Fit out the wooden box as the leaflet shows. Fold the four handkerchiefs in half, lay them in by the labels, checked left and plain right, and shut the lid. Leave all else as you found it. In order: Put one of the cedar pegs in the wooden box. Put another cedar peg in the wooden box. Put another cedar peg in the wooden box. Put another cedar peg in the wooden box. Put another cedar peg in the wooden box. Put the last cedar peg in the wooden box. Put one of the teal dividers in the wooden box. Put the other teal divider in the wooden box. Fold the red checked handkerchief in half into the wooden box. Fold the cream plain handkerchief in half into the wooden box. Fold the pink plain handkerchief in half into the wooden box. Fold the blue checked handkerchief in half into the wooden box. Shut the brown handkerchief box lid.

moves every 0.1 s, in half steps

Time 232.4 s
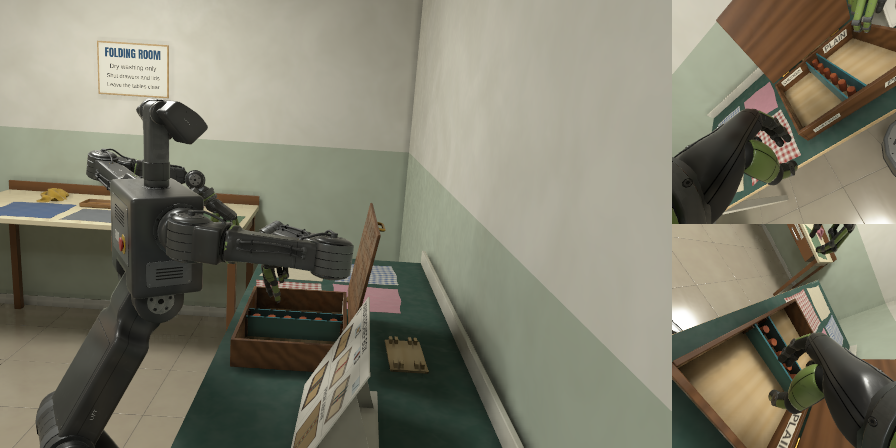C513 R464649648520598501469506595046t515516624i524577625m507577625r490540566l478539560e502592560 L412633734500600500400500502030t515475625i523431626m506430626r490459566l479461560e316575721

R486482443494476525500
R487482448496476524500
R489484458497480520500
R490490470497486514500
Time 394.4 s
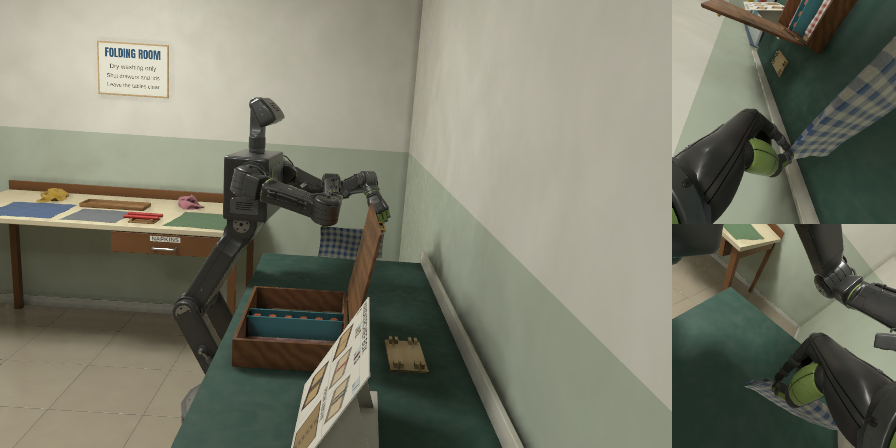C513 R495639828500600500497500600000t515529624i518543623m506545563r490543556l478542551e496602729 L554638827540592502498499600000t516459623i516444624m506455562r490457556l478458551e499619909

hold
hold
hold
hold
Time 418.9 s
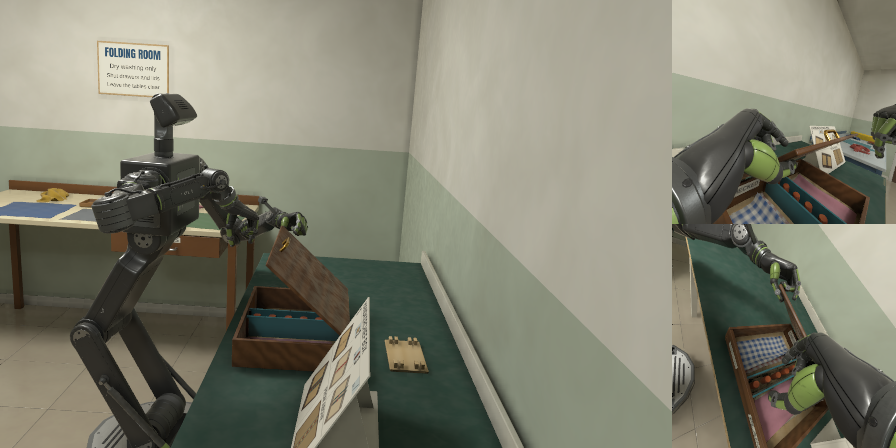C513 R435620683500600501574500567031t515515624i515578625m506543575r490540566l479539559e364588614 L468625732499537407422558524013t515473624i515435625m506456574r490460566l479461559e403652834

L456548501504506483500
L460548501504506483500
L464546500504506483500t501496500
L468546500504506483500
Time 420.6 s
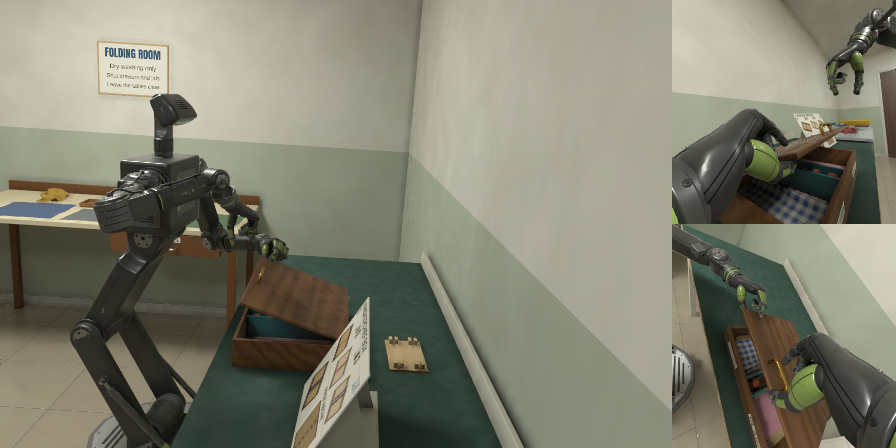C513 R436621683499600500575501566025t515519624i515575625m506543575r490540566l479539559e366588615 L453650732503544410442574535012t515472624i515435625m506456574r490460566l479461559e384659833

R536522502496516517500t500504500i500496500e555498507
R545526503496520519500t500503500i500496500
R547526502496522521500t500503500
R545528503496522521500t500503500i500497500m500500499
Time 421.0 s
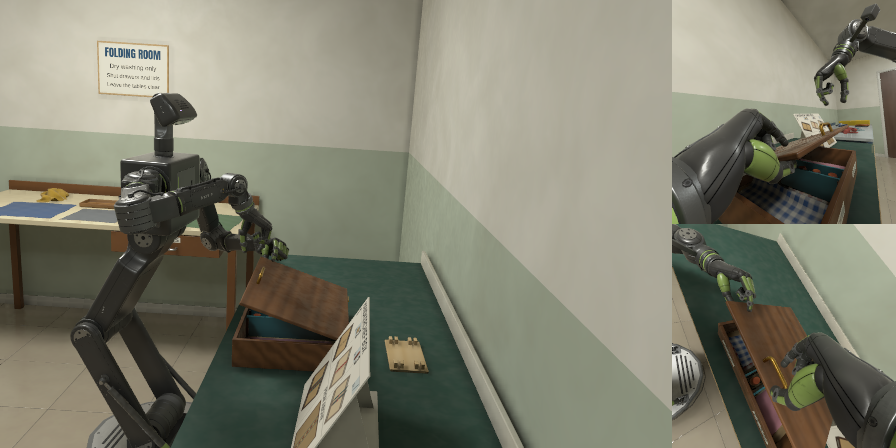C513 R444627682484599499583514555019t515523624i515571625m506543574r490540566l479539559e379588617 L453650732502544410442573534012t515472624i515435625m506456574r490460566l479461559e384659832

R544528501494522521500t500501500i500499500m500501500
R542530499494520519500t500504499i500496499m500500499
R528534501497516512500t500499500i500501500m500500501
R510540501499510508500t500504499i500496499m500500499
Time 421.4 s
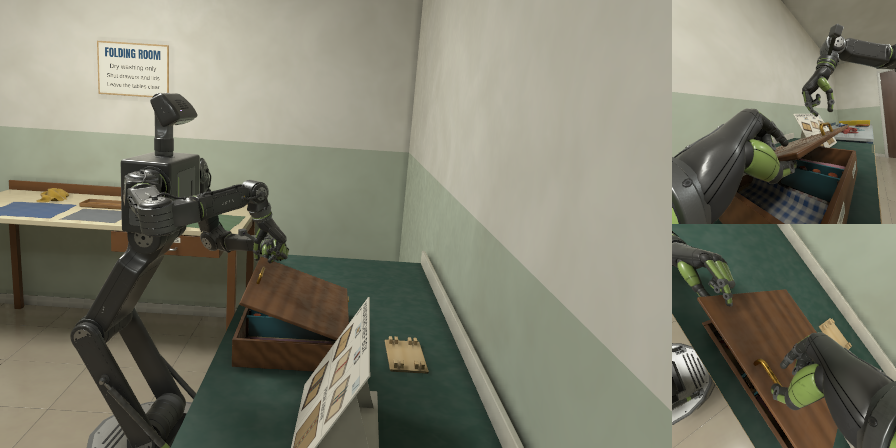C513 R453634682470596499587527542015t515526624i516568625m506543574r490540566l479539559e390590622 L453650732503544410442573534012t515472624i515435625m506456574r490460566l479461559e384659832

R494546501t501509498i501492498m500500497r500500497l500500498
R486546502t501513497i501488497l501500497 Lt501496499
R484536500t500496501i499504501m500500502r500500501l500500501
R488524501m500500502r500500502l500500502
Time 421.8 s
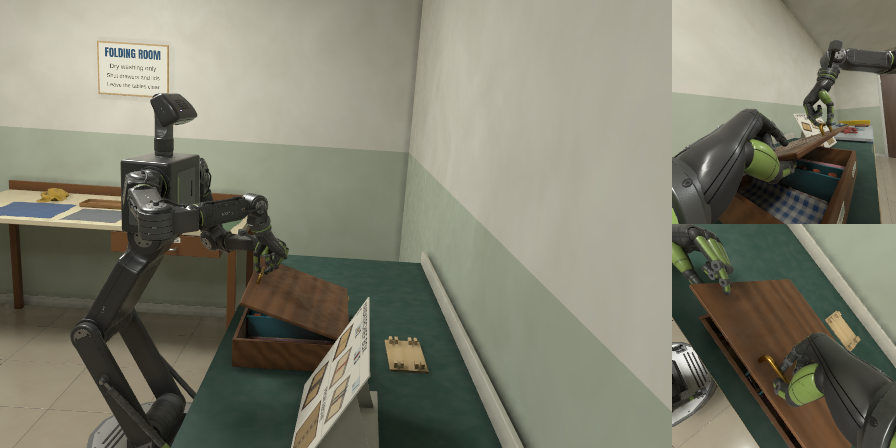C513 R451643682469595499587529540003t516534622i516561623m506543572r490540564l479539558e388594621 L453650732503544410442574535011t515472624i515435625m506456574r490460566l479461559e384659833

R494512503t499490502i499509502m500500502
Ri500503501m500500501r500500501
hold
hold
Rt500505500i500495500 Lt501497500
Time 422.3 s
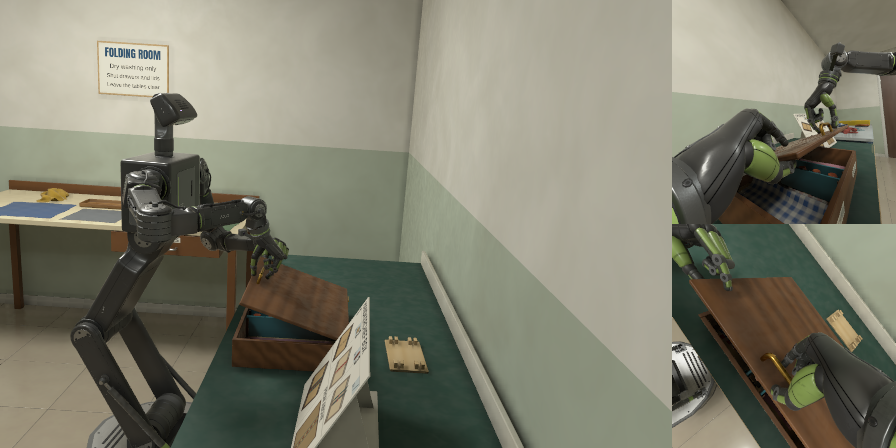C513 R450645682469595499587529540017t515524624i515570626m507543574r490540566l479539560e388594621 L453650732503544410442574534011t515472624i515435625m506456574r490460566l479461559e384659832

Rt500505500
Ri500495500
Rt500503500i500495500
R496498500t500503500i500495500
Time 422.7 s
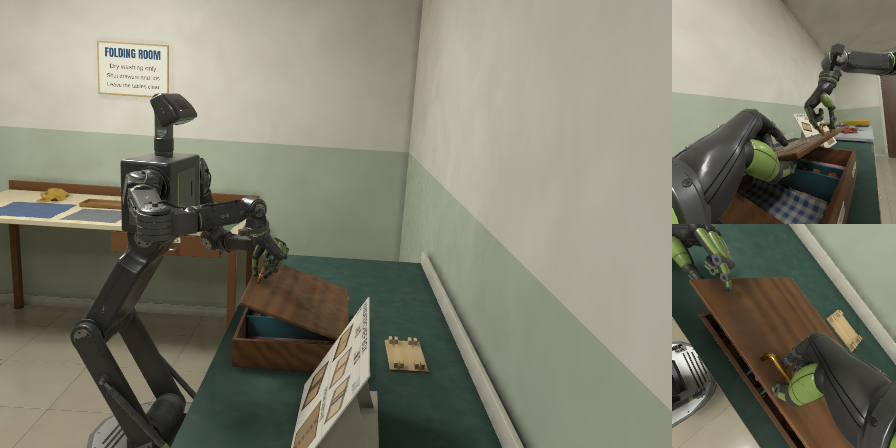C513 R450645682469595499587529540009t515530624i516563626m507543574r490540566l479539560e388594621 L453650732503544410442574534012t515472625i515435625m506456574r490460566l479461559e384659832

Rt500503500i500494500
Rt500503500i501494500
Rt500503500i501494500
Rt500504500i501494500 Lt502496499
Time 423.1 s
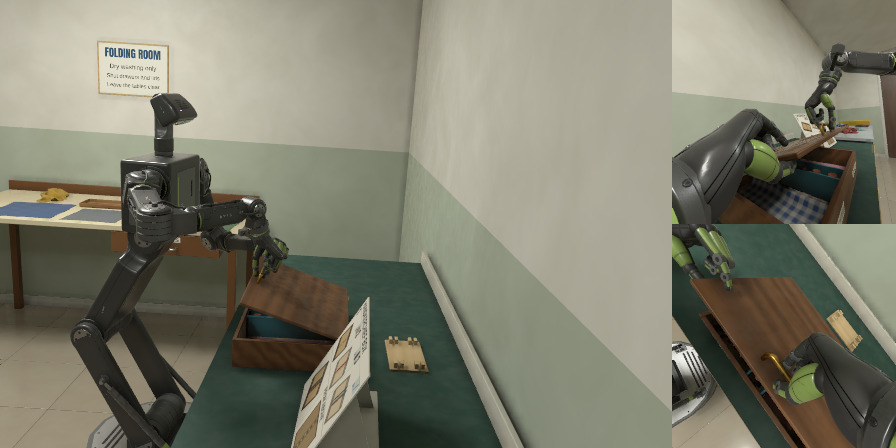C513 R450645682469595499587529540002t515533624i516556626m507543574r490540566l479539560e388594621 L453650732503544410442574534012t515472625i515435625m506456574r490460566l479461559e384659832

Rt500504500i501494499
Rt500504500i500499499
Rt500504500i500499499
Rt500504500
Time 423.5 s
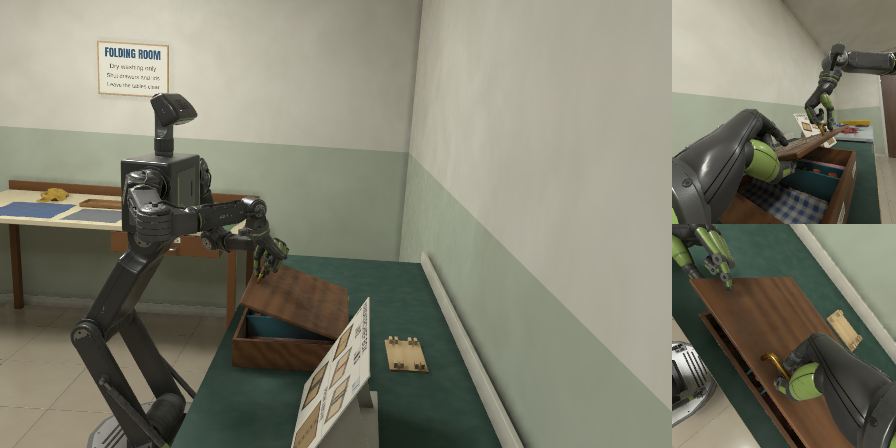C513 R450645682469595499587529540000t515538624i516555625m507543574r490540566l479539560e388594621 L453650732503544410442574534011t515472624i515435625m506456574r490460566l479461559e384659833

Rt500504500i500501500
Rt500504500 Lt501496500
Rt500502499i500497499
Rt500507497i501491497m500500498r500500498l500500498
R500496502m500500497r500500497l501500497
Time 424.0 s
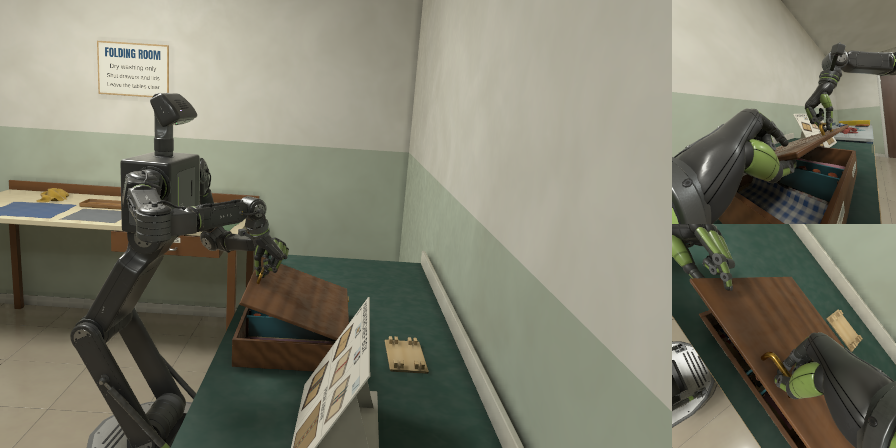C513 R450645682469595499587529540000t516542624i516554625m507543573r490540565l479539559e388594621 L453650732503544410442574534011t515471625i515435625m506456574r490460566l479461559e384659833

R500492502m500500497
R502488502t500507498m500500497r500500497l501501497
R502486502m500500497r500500497
R500488502t501509497i502491497m500500497l500500498 Lt501499500
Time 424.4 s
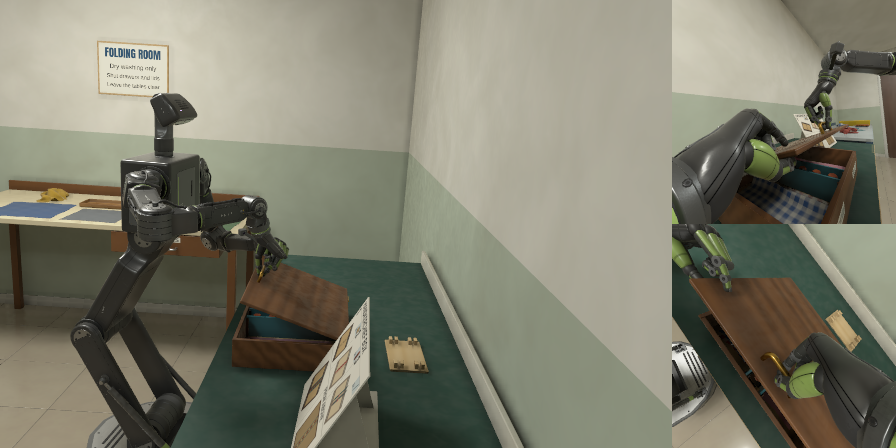C513 R451644682469595499587529540000t516542624i516554625m507543569r490540561l479540555e388594621 L453650732503544410442574534008t516468624i515435625m506456574r490460566l479461559e384659833

R500488502t501511496i502489496m500500497r500500497l500500498
Rt501512495i503486495m500500497l500500498 Lt500503500
Rt501514494i503484493m500500497r500501497l500501498 Lt499503500
Rt501515493i503482492m500500497l500501498
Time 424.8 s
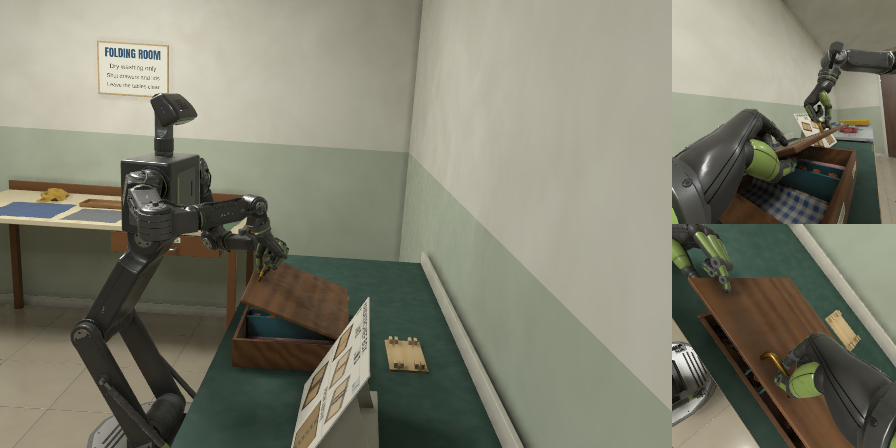C513 R451644682469595499587529540000t517543623i520553625m507544566r490540558l479540553e388594621 L453650732503544410442573535011t516471624i515435625m506456574r490460566l479461559e384659833

R498494504500500500500t500516493m500500497r500501498
Rm500501498l500501499
Rr499501499l500501499 L497498506t500507500i500493500
L497494512
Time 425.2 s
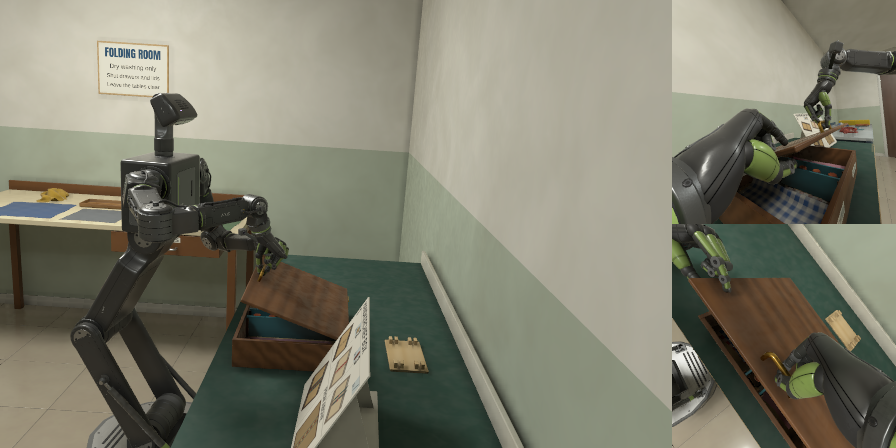C513 R451644682469595499587529540000t516543623i516553625m507544563r490541557l478542551e389594621 L453650732502544410442573535016t515475624i515432625m506456575r490460566l479461559e384659833

L497488523
Rr500502499 L496482535
R498494502 L497476545
L498472553
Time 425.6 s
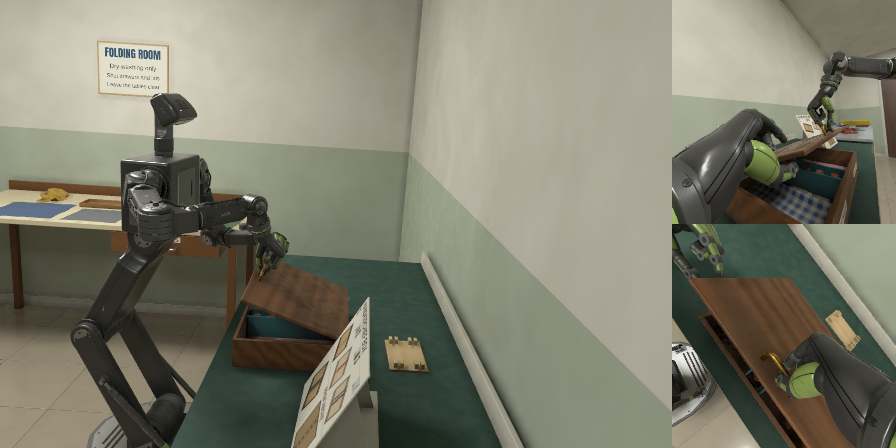C513 R451643682469595499587529540000t516543623i517553625m507545563r490543556l478542551e389594621 L453646740503544410441573535021t515478624i515428625m506456575r490460566l479461559e382657838

R496496502 L496476549
R494502503500500498500 L495482539e493486529
R490510503499500494500e489500495 L492486533
R486520502501500492500e481502492 L490486535
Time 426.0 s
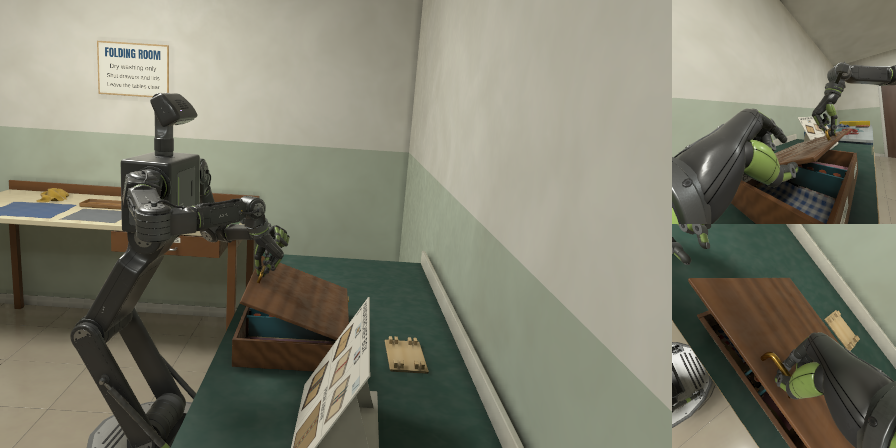C513 R450645682471596499588527540000t516543623i517553625m507545563r490543556l478542551e387594621 L452642748502544410441573535022t515478624i515428625m506456575r490460566l479461559e380653845

R486526502501500490500e479502490 L491482541
R484530502500500486500e475508491 L491484543
R486530502500500484500 L492486537
R486532502500500486500 L493488527
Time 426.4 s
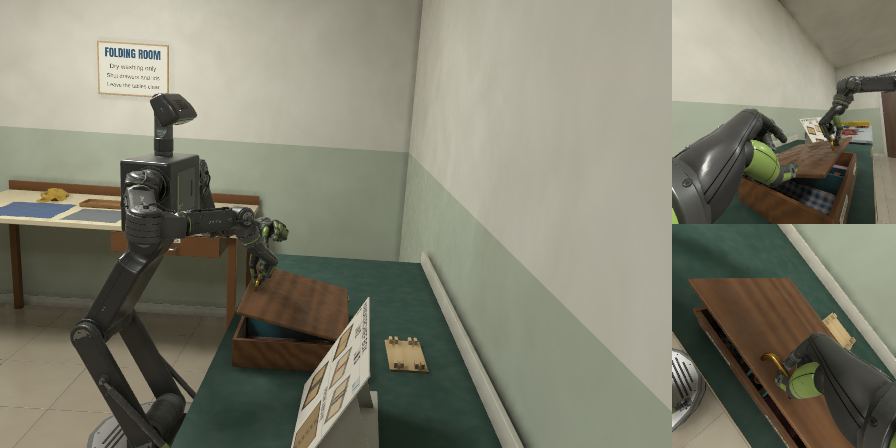C513 R448653682481598500590518539000t516542623i517552625m507545563r490543556l478542551e382595619 L450639756503544410442573535022t515478624i515428625m506456575r490460566l479461559e376651849

R486534500500500486500 L496492517
R488530501500498486500 L497496508
R490526501501498488500
R492524501501500488500
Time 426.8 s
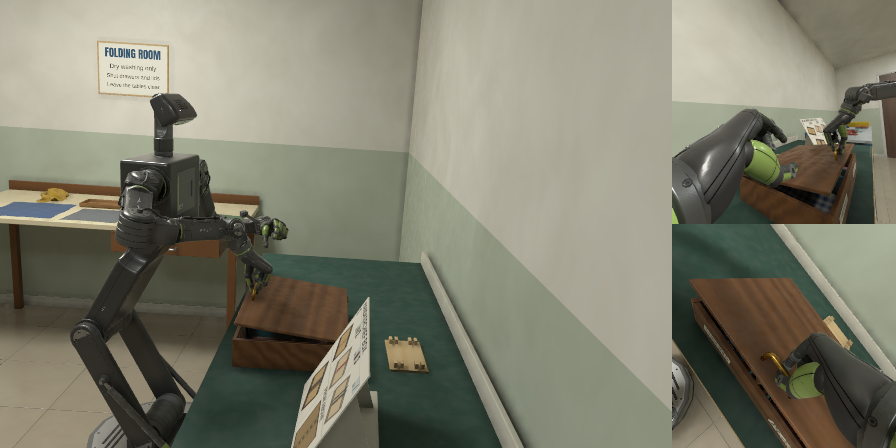C513 R446660682490600500591509540000t516542623i517552625m507545563r490543556l478542551e377598617 L450639758502544410442573535022t515478624i515428625m506456575r490460566l479461559e375650850

R494520501499500490500
R496516500499500492500
R496514500499500492500
R496510500501500494500
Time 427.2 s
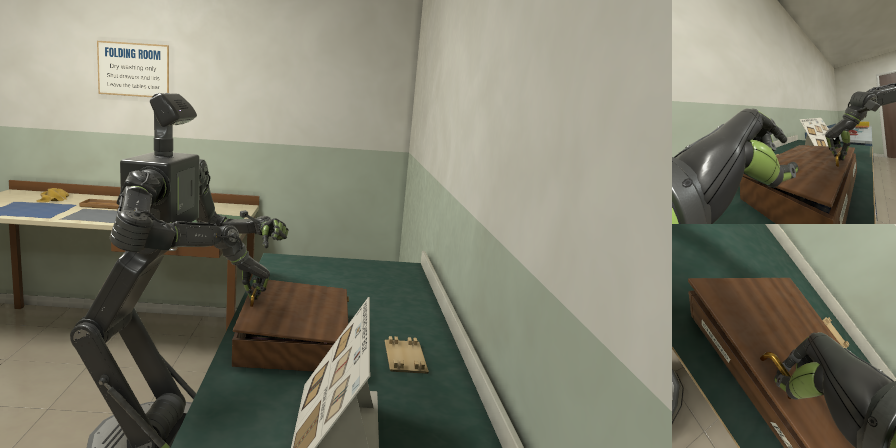C513 R445664682496600500592504540000t516542623i517552625m507545563r490543556l478542551e374599617 L450639758502544410442573535022t515478624i515428625m506456575r490460566l479461559e375650850

R498508500502500496500t501517493
R498506500500500496500
R498504500500500496500
R498504500500500496500
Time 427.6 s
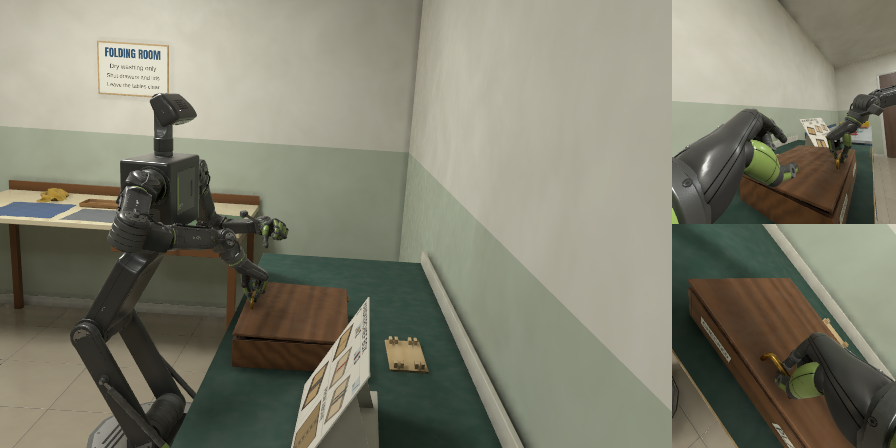C513 R445666682499600500592501540000t516542623i517552624m507545563r490543556l478542551e373600617 L450639758502544410442573535022t515478624i515428625m506456575r490460566l479461559e375650850

R498504500
R500502502500500498500i503484493
R500502502
R500502500
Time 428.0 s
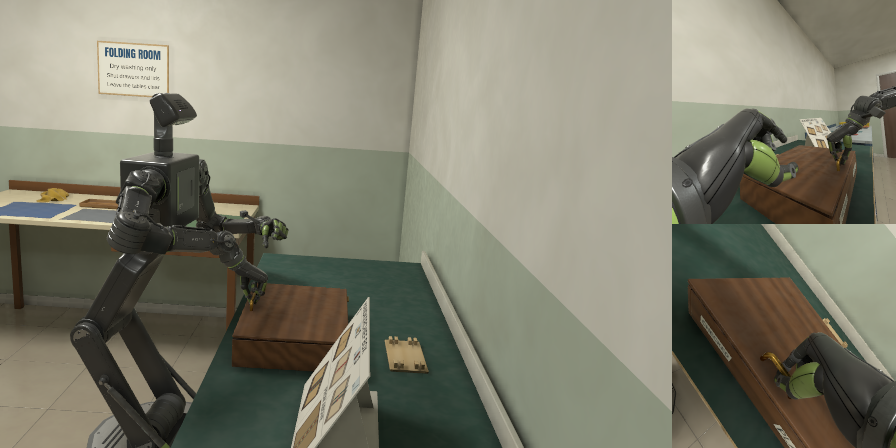C513 R445668682500600500592500540000t516542623i517552624m507545563r490543556l478542551e373601617 L450639758502544410442573535022t515478624i515428625m506456575r490460566l479461559e375650850

hold
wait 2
Ri503485493
hold
R500496502 L500498500
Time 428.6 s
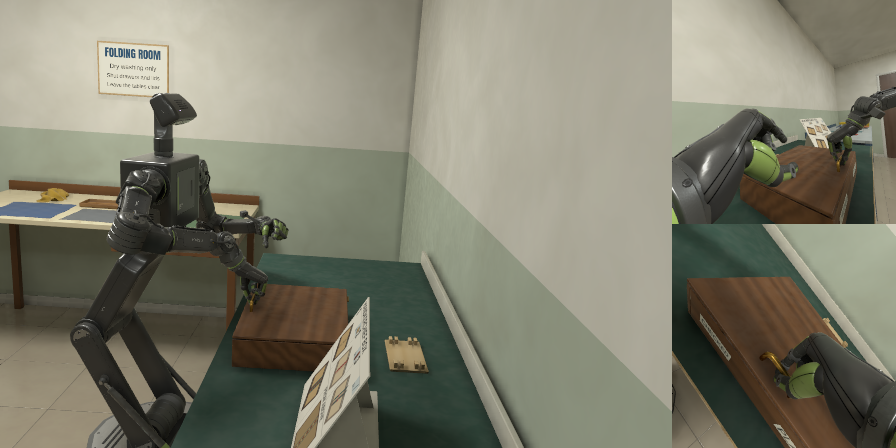C513 R445668682500600500592500540000t518542624i520552625m507545563r490543556l478542551e373601617 L450639758502544410442573535022t515478624i515428625m506456575r490460566l479461559e375650850

hold
Rt499518492
L498500502
hold
hold
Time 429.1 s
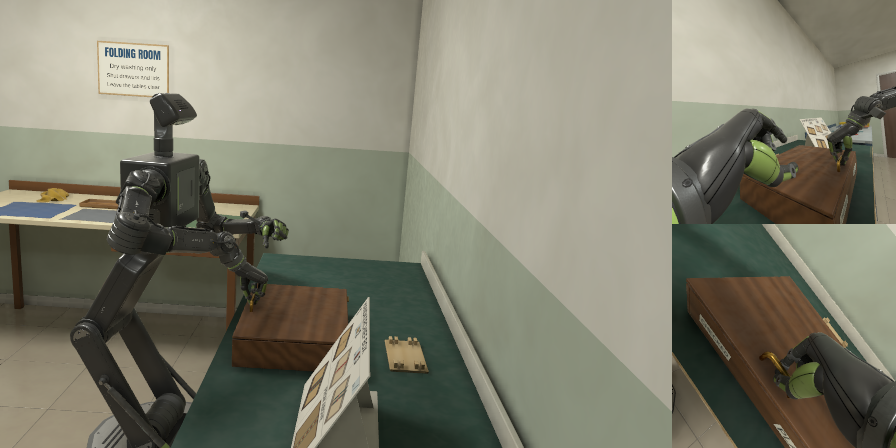C513 R445668682500600500592500539000t518542623i520552625m507545563r490543556l478542551e373601617 L450639757502544410442573535022t515478624i515428625m506456575r490460566l479461559e375650850

R498496504t500518492
R498498504
R498500504
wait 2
Rt500509497i499492497
Rt500499500i500499500
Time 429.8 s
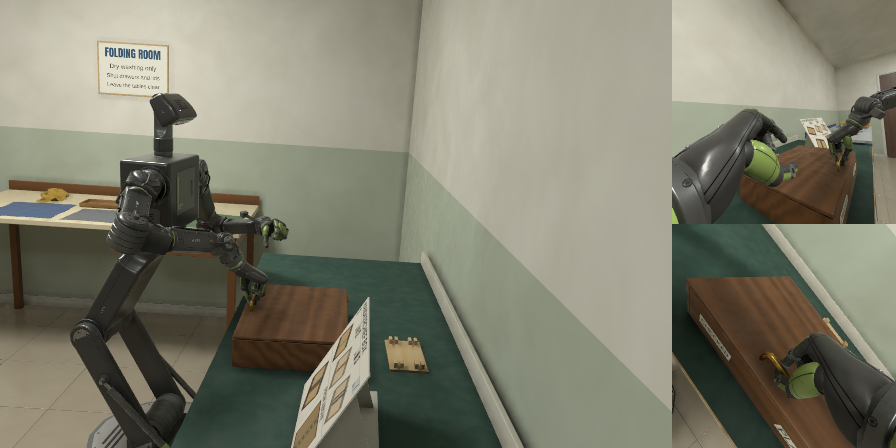C513 R445668682500600500592500539000t518541624i520552625m507545563r490543556l478542551e373601617 L450639758502544410442573535022t515478624i515428625m506456575r490460566l479461559e375650850

Rt500498500i500502500
R496498502t500496500i501504500
Rt499490500i500511500m500499503r500499502l500499501
Rt498482500i498517500m500500506r500500504l501497503
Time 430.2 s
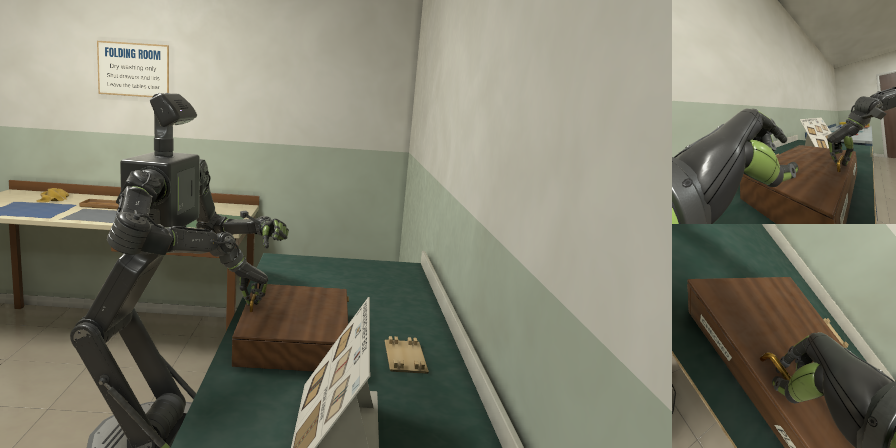C513 R445668682500600500592500540003t517534624i520560625m507544565r490543557l478541551e373601617 L450639758502544410442573535022t515478624i515428625m506456575r490460566l479461559e375650850

Rt498486501i496514501m500499507r500499504l500499504
Rm500500506r500497504l500499503
Ri497503500m500500505r500497504l500501504
Rt499499500r500499504l501499504
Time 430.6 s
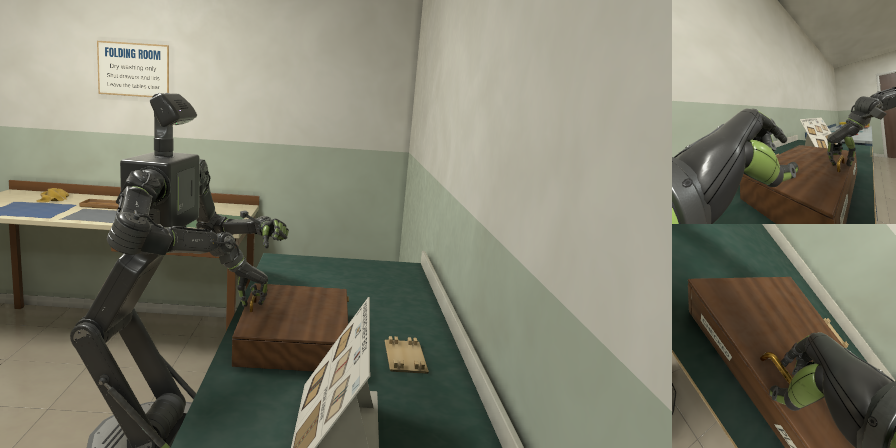C513 R445668682500600500592500540020t516522625i516571625m507544573r490540562l478540556e373601617 L450639758502544410442573535022t515478624i515428625m506456575r490460566l479461559e375650850

Rr500501503l501499504
Rr500500502
Rr500500502
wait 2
R498496502m500500501
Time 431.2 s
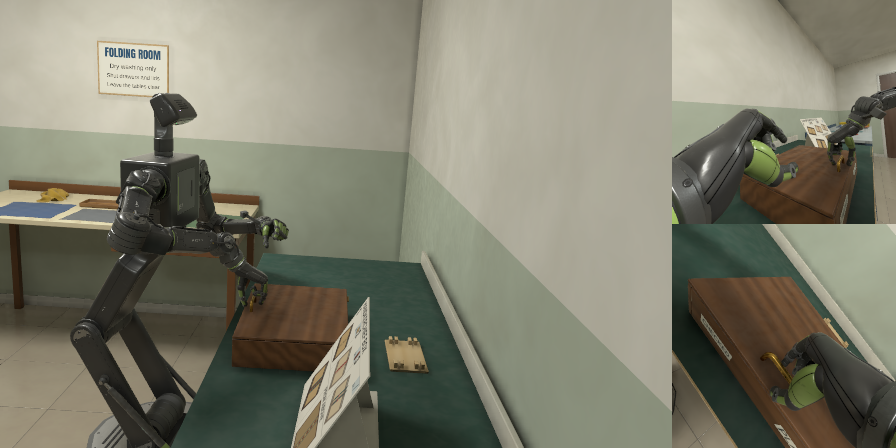C513 R445668682500600500592500540021t515522625i516571625m507544574r490540566l479539560e373601617 L450639758502544410442573535022t515478624i515428625m506456575r490460566l479461559e375650850

R498494502
R498492502
R498490500
R498484500
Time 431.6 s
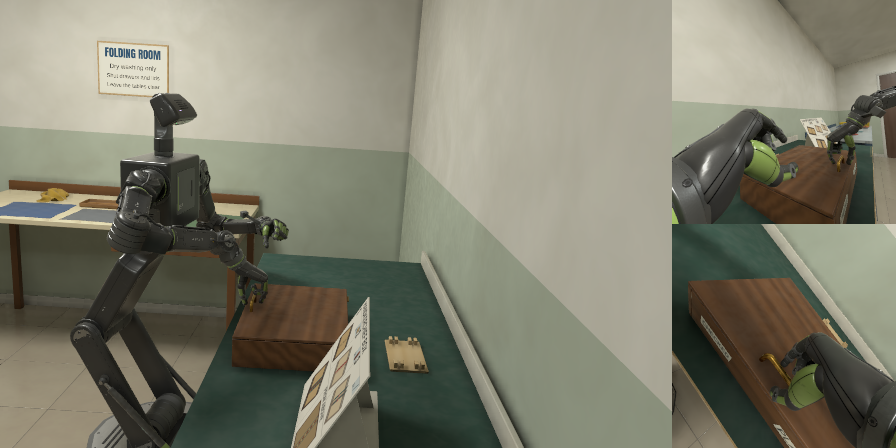C513 R445667682500600500592500540021t515522625i516572625m507544574r490540566l479539560e373601617 L450639758502544410442573535022t515478624i515428625m506456575r490460566l479461559e375650850

R498476500
R498466500
R498456500
R496452500
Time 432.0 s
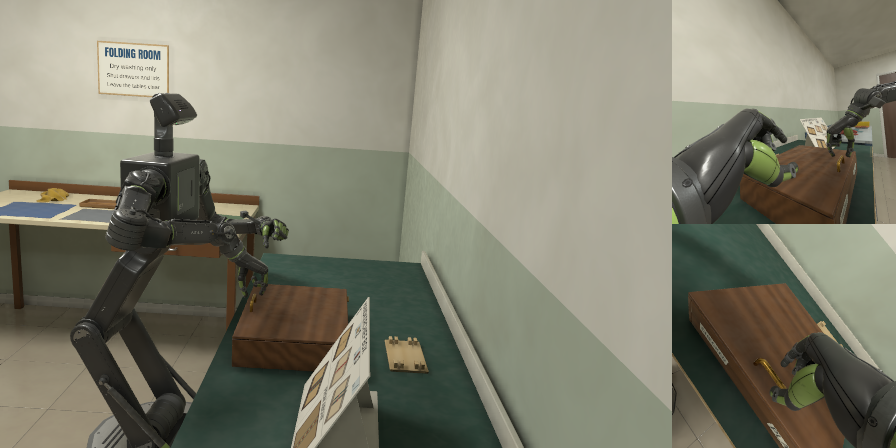C513 R445659682500600500592500540021t515522625i516572625m507544574r490540566l479539560e372598616 L450639758502544410442573535022t515478624i515428625m506456575r490460566l479461559e375650850

R493448493
R487440479
R482436468
R479436462
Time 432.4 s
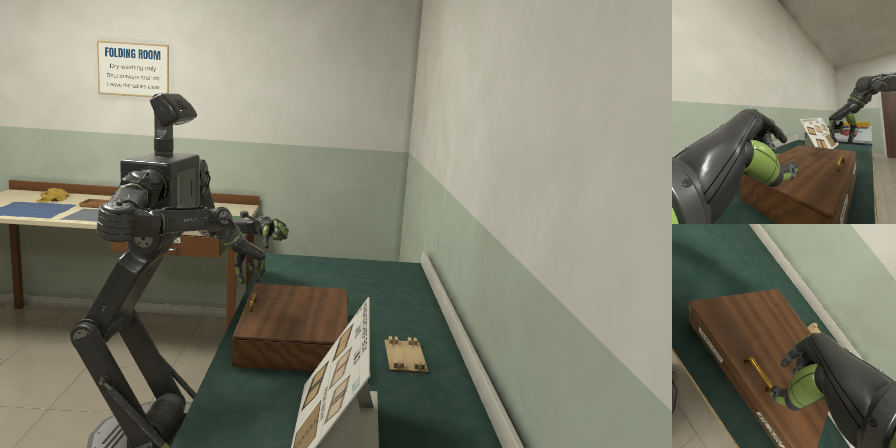C513 R442647677500600500592500540021t515522625i516572625m507544574r490540566l479539560e366593615 L450639758502544410442573535022t515478624i515428625m506456575r490460566l479461559e375650850

R479436458
R479436456
R481446462
R487460473
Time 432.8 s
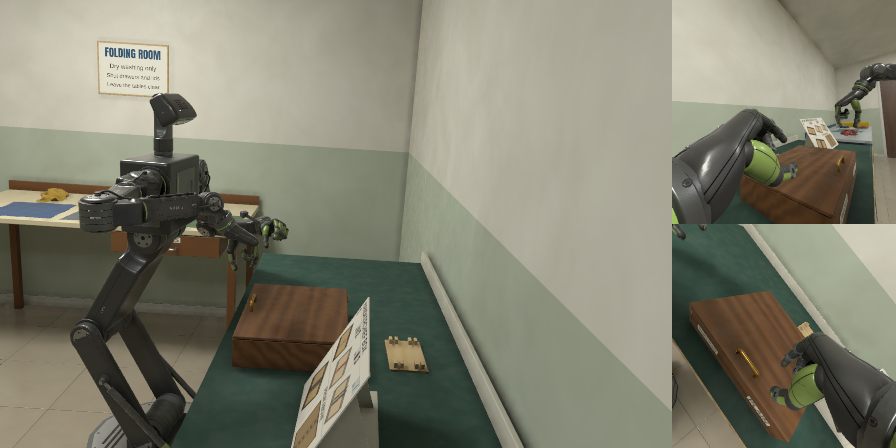C513 R438635668501600500592499540021t515522625i516572625m507544574r490540566l479539560e355588614 L450639758502544410442573535022t515478624i515428625m506456575r490460566l479461559e375650850

R492474483
hold
hold
hold
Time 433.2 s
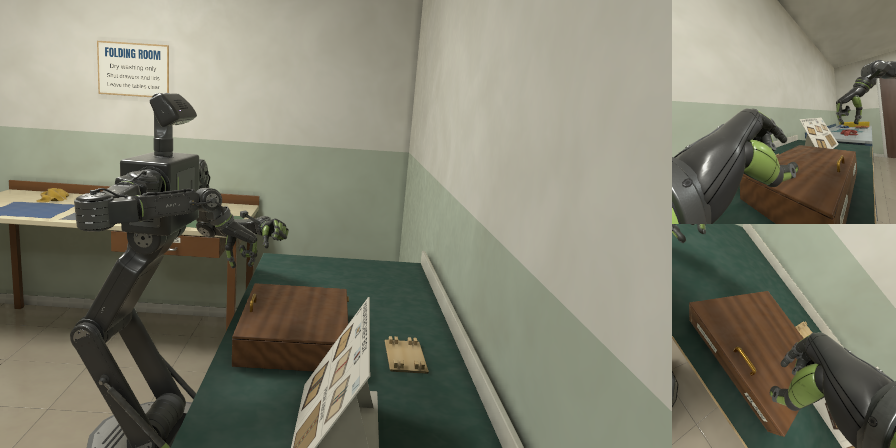C513 R438633666500600500592500540021t515522625i516572625m507544574r490540566l479539560e353587614 L450639758502544410442573535022t515478624i515428625m506456575r490460566l479461559e375650850

R498498502
hold
hold
hold
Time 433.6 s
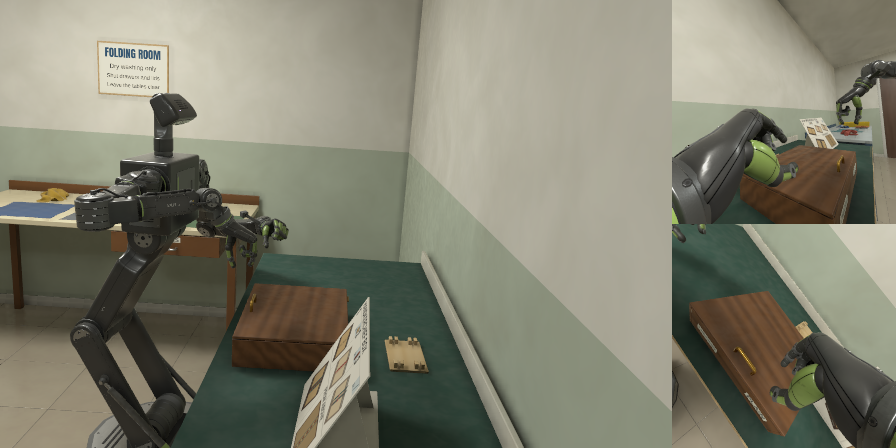C513 R438633666500600500592500540021t515522625i516572625m507544574r490540566l479539560e353587614 L450639758502544410442573535022t515478624i515428625m506456575r490460566l479461559e375650850

hold
hold
hold
hold
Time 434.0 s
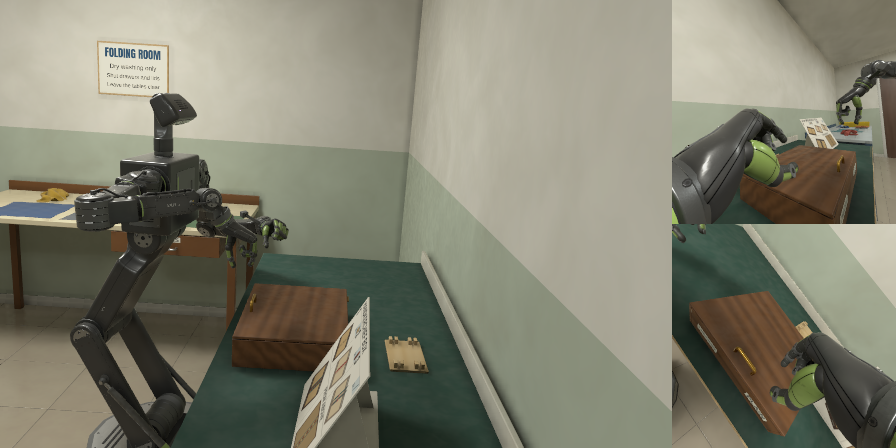C513 R438633666500600500592500540021t515522625i516572625m507544574r490540566l479539560e353587614 L450639758502544410442573535022t515478624i515428625m506456575r490460566l479461559e375650850

done
